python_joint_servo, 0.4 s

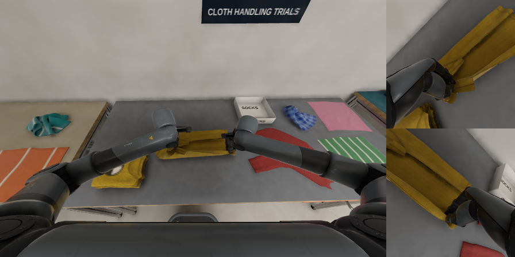R joints 30 63 -58 120 45 -71 60, 459 -194 855, -40 -3 -92, 92 6 -40, 0, tips 15 40 124, 24 51 125, 6 53 125, -13 48 121. L joints 30 43 -53 122 37 -94 70, 448 90 906, -40 0 -92, -92 -3 40, 0, tips 17 -46 120, 25 -59 125, 6 -57 124, -13 -52 121. Torso joints 719. Base. Head 0 52. Camera 126 0 1467, 62 0 -79, 0 -100 0
right.servo_j([0.516, 1.104, -1.021, 2.093, 0.785, -1.248, 1.044])
right.gripper.move(0.000)
right.move_thumb(0.015, 0.040, 0.124)
right.move_index(0.024, 0.051, 0.125)
right.move_middle(0.006, 0.053, 0.125)
right.move_ring(-0.013, 0.048, 0.121)
left.servo_j([0.527, 0.759, -0.927, 2.135, 0.649, -1.646, 1.216])
left.gripper.move(0.000)
left.move_thumb(0.017, -0.046, 0.120)
left.move_index(0.025, -0.059, 0.125)
left.move_middle(0.006, -0.057, 0.124)
left.move_ring(-0.013, -0.052, 0.121)
torso.move(0.719)
base.move(0.000, 0.000, 0.000)
head.move(-0.002, 0.908)

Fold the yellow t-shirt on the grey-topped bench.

right.servo_j([0.611, 1.028, -1.019, 1.962, 0.959, -1.339, 0.953])
right.move_thumb(0.023, 0.079, 0.103)
right.move_index(0.022, 0.028, 0.114)
right.move_middle(0.006, 0.041, 0.118)
left.servo_j([0.671, 0.706, -0.923, 1.904, 0.862, -1.610, 0.931])
left.move_thumb(0.021, -0.071, 0.106)
left.move_index(0.023, -0.037, 0.116)
left.move_middle(0.006, -0.047, 0.119)
head.move(0.000, 0.908)
